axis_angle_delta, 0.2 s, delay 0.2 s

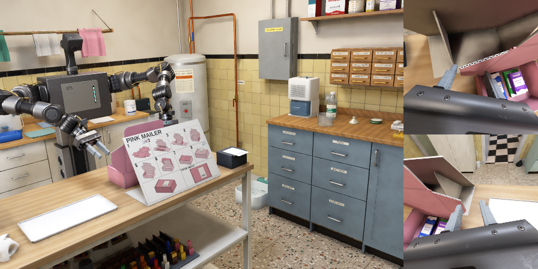R 725 -189 196, 77 29 -57, 35 -94 0, 39. L 732 169 152, 56 -26 -79, -42 -91 0, 60. Base. Camera 2012 -766 643, -72 64 -28, 68 73 -5

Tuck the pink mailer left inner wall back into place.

right position: 2.1 0.8 -1.7; rotation: -0.08 0.56 -0.82 0.1; gripper: 0.0
left position: -0.1 0.1 0.0
base: 0.0 0.0 0.0
